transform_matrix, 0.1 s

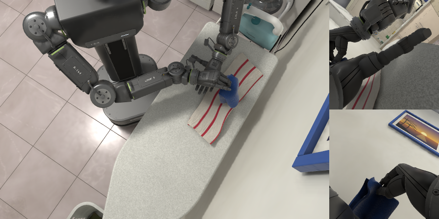R 411 377 1024, 49 73 -47, 27 39 88, 5, tips 14 25 106, 18 43 106, 3 43 106, -10 37 101, -23 72 93. L 336 323 895, 32 -33 -89, -62 64 -46, 81, tips 103 -3 28, 22 -120 82, 4 -129 86, -15 -122 82, -34 -103 72. Camera 693 37 2003, -25 8 -96, 31 95 -1
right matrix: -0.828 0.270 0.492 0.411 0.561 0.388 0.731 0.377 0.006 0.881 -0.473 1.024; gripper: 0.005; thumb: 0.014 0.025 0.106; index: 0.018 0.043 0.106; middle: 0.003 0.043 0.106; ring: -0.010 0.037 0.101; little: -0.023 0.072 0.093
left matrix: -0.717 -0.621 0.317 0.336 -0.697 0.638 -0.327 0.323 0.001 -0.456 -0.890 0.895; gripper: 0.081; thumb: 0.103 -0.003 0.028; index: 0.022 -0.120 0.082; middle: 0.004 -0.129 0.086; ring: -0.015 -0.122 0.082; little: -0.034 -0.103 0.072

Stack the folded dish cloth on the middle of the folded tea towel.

right matrix: -0.828 0.270 0.491 0.410 0.561 0.389 0.731 0.376 0.007 0.881 -0.474 1.022; gripper: 0.000; thumb: 0.020 0.075 0.073; index: 0.014 0.016 0.089; middle: 0.004 0.028 0.097; ring: -0.009 0.033 0.099; little: -0.023 0.073 0.092
left matrix: -0.717 -0.621 0.317 0.342 -0.697 0.637 -0.329 0.329 0.002 -0.457 -0.890 0.895; thumb: 0.103 -0.002 0.027; index: 0.022 -0.120 0.081; little: -0.033 -0.102 0.072
